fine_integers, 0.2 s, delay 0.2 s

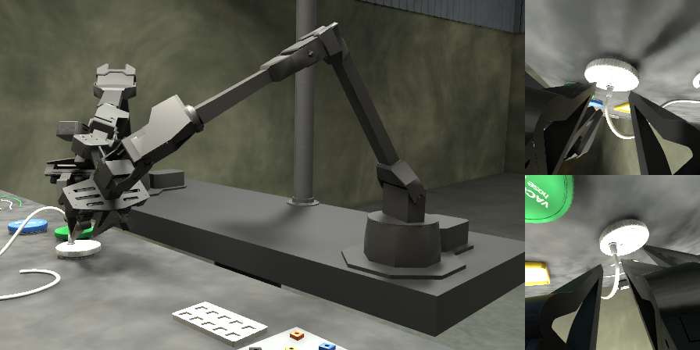R 477 51 65, 54 43 -72, -61 79 2, 23. L 485 110 46, 11 -69 -72, 99 14 2, 40. Camera 905 973 278, -69 -71 -14, -71 70 1
47706,5097,6503,-7628,22727,3311,2303,48536,11043,4593,16346,18543,-6362,4000

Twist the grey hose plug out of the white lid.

48551,6319,4005,-7902,22681,3188,2303,48863,9789,3194,15940,18693,-6613,4000
